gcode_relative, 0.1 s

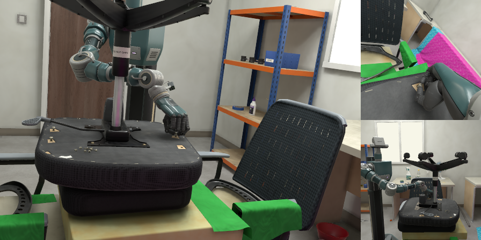R 374 408 820, 2 9 -100, 17 98 9, 2, tips 18 34 106, 18 58 108, 7 44 75, -10 40 66, -22 39 59. Camera 1526 888 1144, -91 -37 -21, -40 91 11

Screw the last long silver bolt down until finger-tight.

M100 (index) 0.1 -1.0 -0.1
